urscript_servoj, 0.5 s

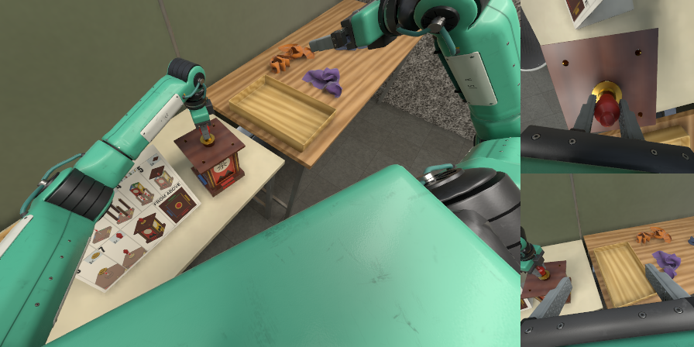R joints 17 71 22 142 -115 89 26, 469 -400 593, 85 0 -53, 14 -97 22, 110. L joints 66 -4 -65 62 -125 99 142, 654 -102 270, 2 0 -100, 100 -9 2, 32. Torso joints 783. Base. Camera 117 -36 800, 47 -25 -84, -46 -89 0
servoj([0.2977, 1.2308, 0.3869, 2.4751, -2.0030, 1.5576, 0.4612]) # right
rq_move(0) # right
servoj([1.1522, -0.0731, -1.1410, 1.0806, -2.1780, 1.7251, 2.4864]) # left
rq_move(180) # left
set_torso([0.783])
set_base([0.000, 0.000, 0.0000])

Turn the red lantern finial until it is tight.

servoj([0.2971, 1.2300, 0.3877, 2.4746, -2.0030, 1.5577, 0.4604]) # right
servoj([1.2035, -0.0524, -1.2349, 1.0804, -2.0761, 1.6724, 1.8005]) # left
rq_move(202) # left
